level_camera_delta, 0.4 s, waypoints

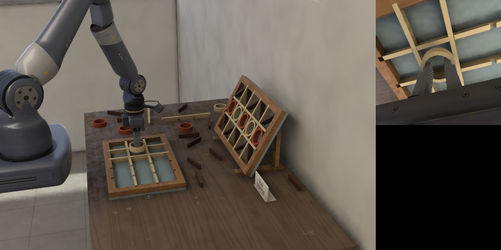R -192 702 1427, 0 100 0, 22 0 -97, 22. Base. Camera 755, -1 41 91, 100 2 0

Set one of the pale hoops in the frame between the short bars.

R500508500500500500504 B500500500
